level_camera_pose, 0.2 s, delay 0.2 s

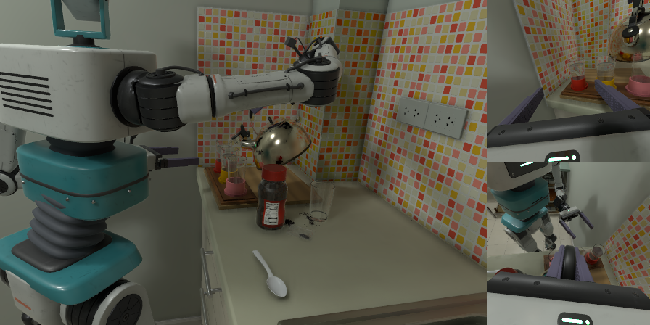R 41 148 974, -74 67 3, 4 0 100, 21. L -189 339 1064, 76 13 63, 64 1 -77, 128. Base. Camera 437, 2 32 95, 100 -5 0
R510537493426567503504500600021 L453585516576513563564501423128 B500500500

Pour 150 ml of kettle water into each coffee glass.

R513538484427568500500501600000
